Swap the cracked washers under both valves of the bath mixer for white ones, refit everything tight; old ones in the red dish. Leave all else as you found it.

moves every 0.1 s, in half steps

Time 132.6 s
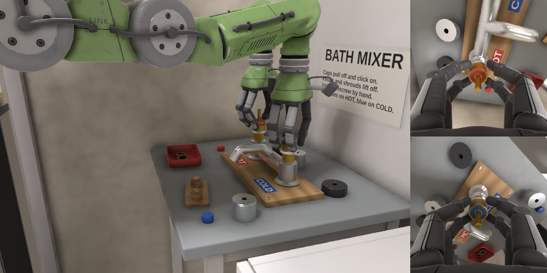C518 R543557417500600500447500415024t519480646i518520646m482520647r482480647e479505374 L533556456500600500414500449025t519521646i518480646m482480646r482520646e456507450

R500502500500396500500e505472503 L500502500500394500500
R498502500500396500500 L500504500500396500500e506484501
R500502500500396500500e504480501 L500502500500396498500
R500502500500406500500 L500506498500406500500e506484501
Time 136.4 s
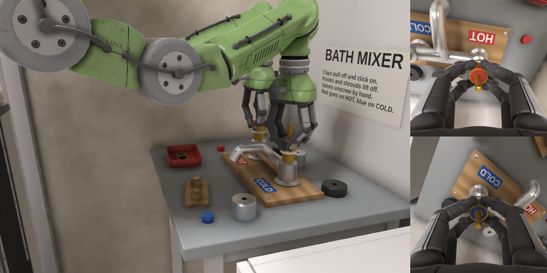C518 R543557417500600500428500570004t520491646i518511646m482510646r482490646e481519375 L533557456500600500473500596005t519510645i518489645m482490645r482510645e458519450

R498500500500608500500 L498500498500612500500e512472502
R498500500500608500500e515478506 L498500498500610500500
R498500500500608500500 L498500498500610500500e512468502
R498500500500608500500e511470508 L498500498500610500500
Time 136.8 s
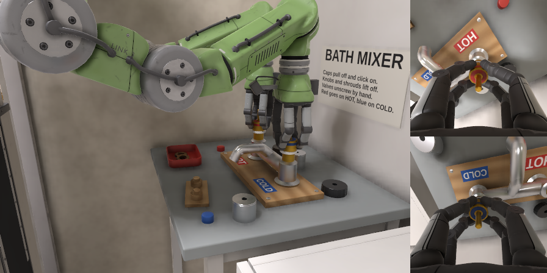C518 R543557417500600500499500600004t520491646i518511646m482510646r482490646e481521375 L533557456500600500551500586005t520510645i518489645m482490645r482510645e458520450

R498500500500608500500 L498500498500610500500e512468502
R498500500500598500500e511468508 L498500498500600500500
R498500500500582500500 L498500498500582500500t499488494i501521489m501519490r500478488e510466501
R498500500500554500500 L500500500500554500500t498486493i501524487m501520489r501475486
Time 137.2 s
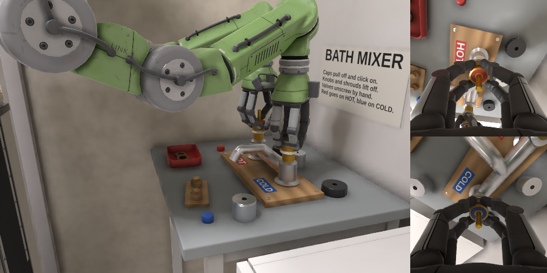C518 R543557417500600500559500581004t520490646i518510646m482511646r482490646e481521375 L533557455500600500593500537005t521508644i518488645m482493644r482509645e458520450

R498500500500526500500 L498500500500526500500t498486492i500526486m500521488
Lt497487493i500526487m500519489r500478488
L500498502i500525488m500517490r500479489
Ri500474485 Lt497489494i500524488m500516490r500480489
Rt499514492i500479488m500476487r500523487 Lt497492496i500519491m500512493r500484492
Rt499499498i500496496m500494496r500504496 Lt498505500i500504497m500496499r500500498
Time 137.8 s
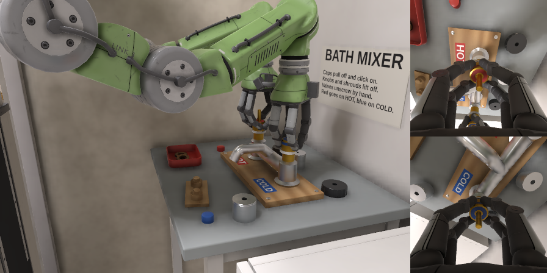C518 R543557417500600500562500578004t520490646i518510646m482511646r482490646e481522375 L533557455499600500595501532004t522507644i518487645m482494644r482508644e458519450

Rt499483501i500515500m500513500r500485500 Lt498519503i500487501m500480503r500518502
Rt499479501i500520501m500519500r500479501 Lt498523503i500482501m500476503r500522502
Rt499480501i500522501m500520500r500477501 Lt498522502i500481501m500475502r500524502
R500508500t500492501i500512501m500512501r500486501 Lt498509500i500490501m500487501r500512501
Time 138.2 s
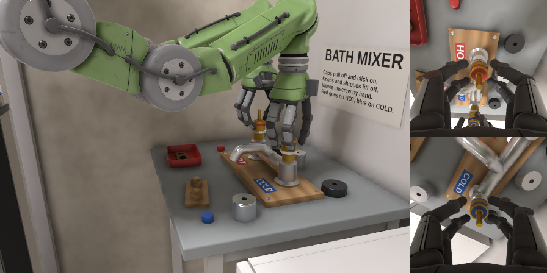C518 R543556417500600500564500577041t519470646i518527646m482528646r482473647e481521375 L533556456500600500595500531042t520530647i518472646m482472647r482528646e458519450

Rt500499500i500504500m500504500r500496500 Lt499502500i500497500m500496500r500504500
Lm500501500r500499500
R502502500i500499500m500499500r500502500e509462505 L502500500t500499500e510476501
R500490500 L500488498t500499500
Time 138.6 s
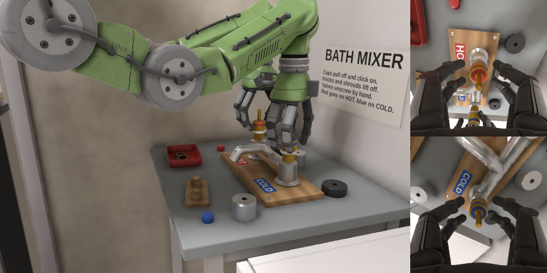C518 R543556417500600500564500577047t519469646i518532646m482532646r482468647e481521375 L533556456500600500595500531047t519532647i518469646m482468647r482532646e459519450

R495468497500496500500 L506462497500488500500
R491448493500492500500 L515438494500472500500
R481440481500482500500 L529436490500450500500
R466448463500466500500 L538460486500428500500
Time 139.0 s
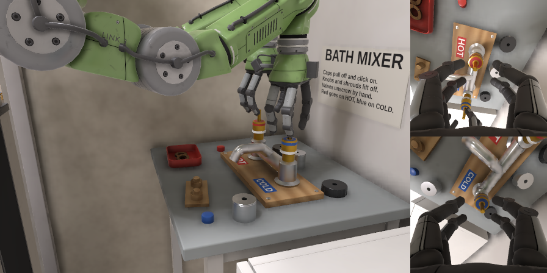C518 R541546415500600500559500581046t519469646i518531646m482531647r482469647e480514374 L536545455500600500587500550047t519531647i518469646m482468647r482531646e462511450

R452480447500450500500 L548490485500416500500
R440520434498438502500 L550512482500410500500
R435552431498434502500 L550534482500408500500
R435570433498436500500 L552550482502408498500
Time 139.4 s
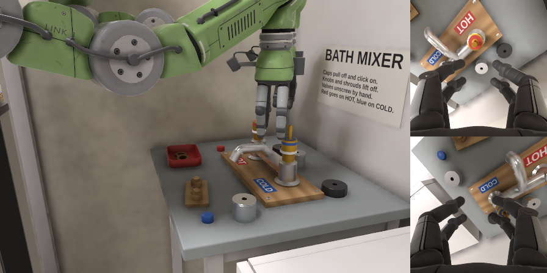C518 R529546402500600501522499598046t519469646i518531646m482531647r482469647e466514364 L546546451499600500540501592047t519531647i518469646m482469647r482531646e471504449

R440582438498442500500 L550568484502412498500
R445590443498446502500 L548586485500414498500e542468496
R457584454498456502500e447496468 L539590488500434498500e534476497
R469570466498468500500e460488478 L523580494500460498500e522488497
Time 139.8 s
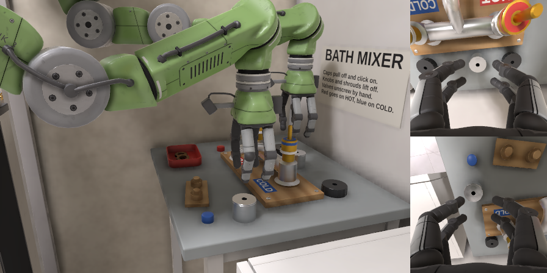C518 R518562390500600501483499599046t519469646i518531646m482531647r482469647e451521354 L556561448499600500483500598046t519531647i518469646m482469647r482531646e479502448

R479548481498480500500 L512556498499482496500
R489522494 L504526499
R496508499
hold
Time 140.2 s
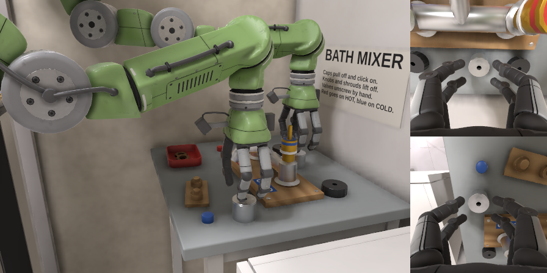C518 R516568388500600500474500597046t519469646i518531646m482531647r482469647e448522352 L557568448500600500475500597046t519531647i518469646m482469647r482531646e480504448

L500504500500500500500
R500520500 L502518500
R498542502 L502540500
R498550500 L500550502
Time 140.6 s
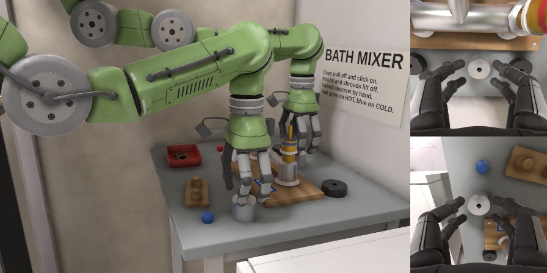C518 R516572388500600500475500597046t519469646i518531646m482531647r482469647e448523352 L557572448500600500475500597046t519531647i518469646m482469647r482531646e481505448

R498544500 L502544502
R498530500 L502528500
R498516500 L500514500
hold
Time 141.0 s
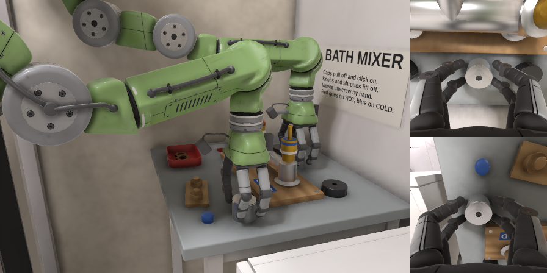C518 R516577388500600500475500597046t519469646i518531646m482531647r482469647e447526352 L557578448500600500475500597046t519531647i518469646m482469647r482531646e481507448

hold
hold
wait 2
L504504499
hold
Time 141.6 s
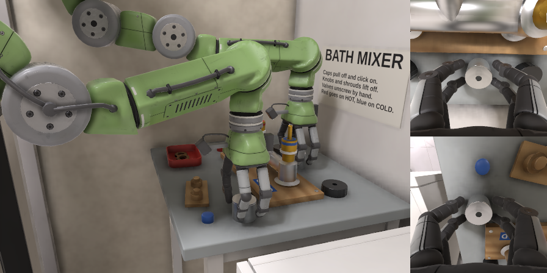C518 R516577388500600500475500597046t519469646i518531646m482531647r482469647e447526352 L557578448500600500475500597046t519531647i518469646m482469647r482531646e481507448

hold
Lt500499500m500501500
Rt500505500i500496500m500495500r500505500 Lt500495500i500505500m500505500r500495500
hold
Rt500505500i500495500m500495500r500505500 Lt500495500m500505500r500495500
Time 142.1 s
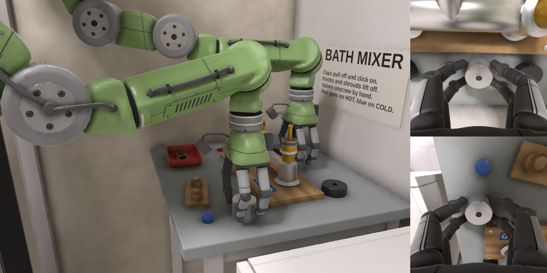C518 R516577388500600500475500597039t519473646i518528646m482527647r482473647e447526352 L557578448500600500475500597038t519527647i518473646m482473647r482527646e481507448

Rt500504500i500496500m500495500r500505500 Lt500495500i500505500m500505500r500495500
Rt500504500i500496500m500495500r500505500 Lt500495500m500505500r500495500
Rt500504500i500496500m500495500r500505500 Lt500495500i500504500m500505500r500495500
Rt500504500i500496500m500499500r500502500 Lt500498500i500504500m500501500r500495500
